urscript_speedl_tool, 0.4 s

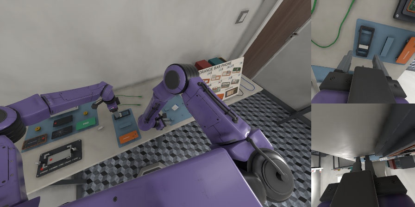R 87 664 318, 70 64 32, -41 0 91, 15. L -267 605 369, 0 100 0, 42 0 -91, 62. Base. Head -17 54. Camera 1532, 0 81 58, 100 0 0

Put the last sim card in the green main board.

speedl(in_tool([-0.024, 0.000, -0.021, 0.00, 0.00, 0.00]), a=5) # right
rq_move(218) # right
speedl(in_tool([0.000, 0.000, 0.000, 0.00, 0.00, 0.00]), a=5) # left
rq_move(86) # left
set_base([0.000, 0.000, 0.000])
set_head([0.00, 0.00])
